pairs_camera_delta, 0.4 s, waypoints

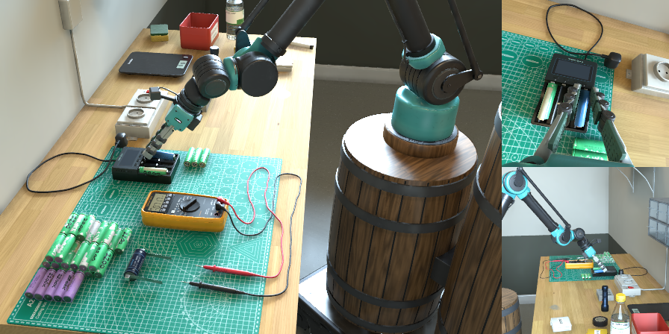R -245 -47 1419, -61 61 50, 11 -56 82, 22. Camera 813, 1 -83 -56

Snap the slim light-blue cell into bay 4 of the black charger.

position x=+0 y=+0 z=+0 rotation rx=-0.3 ry=+0.5 rz=-0.6 grip=+10
